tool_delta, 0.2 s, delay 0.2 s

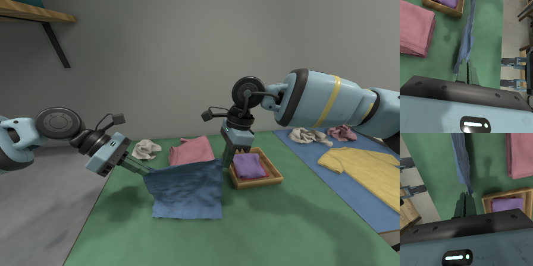R 79 300 282, -17 97 -15, -10 14 99, 2. L -158 302 254, 71 71 -1, 11 -13 -99, 2. Base. Head -6 34. Camera 502, 0 56 83, 100 0 0

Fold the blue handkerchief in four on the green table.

R496545520505501501499 L485455515496500496498 B500500500
